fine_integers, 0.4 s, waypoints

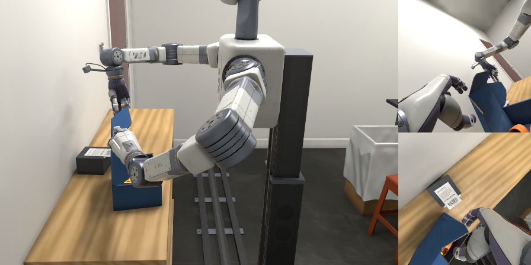R 510 -165 250, -22 69 -69, 6 -70 -72, 59, tips 15 10 124, 24 84 125, 6 84 125, -10 40 66, -21 39 60. L 436 164 249, 40 -76 -51, -31 41 -85, 59, tips 15 -10 124, 24 -84 125, 6 -84 125, -10 -40 66, -21 -39 59. Base. Camera 218 1297 730, -2 -94 -35, -100 1 1
51022,-16451,24973,-23360,-1731,2280,5892,1517,981,12443,2354,8371,12532,616,8376,12497,-1036,4037,6645,-2103,3892,5970,43615,16378,24924,-7270,24688,-14277,5892,1510,-997,12407,2359,-8379,12534,626,-8398,12522,-1003,-4047,6587,-2092,-3913,5912,0,0,0

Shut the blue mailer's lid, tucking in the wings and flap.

52141,-15784,23647,-22888,1073,2942,5908,1526,956,12442,2346,8350,12527,612,8394,12499,-1057,4049,6577,-2135,3864,5888,45260,16550,23650,-9859,25469,-16495,5926,1524,-963,12408,2355,-8350,12541,622,-8418,12525,-1039,-4009,6658,-2092,-3904,6039,-2,76,4
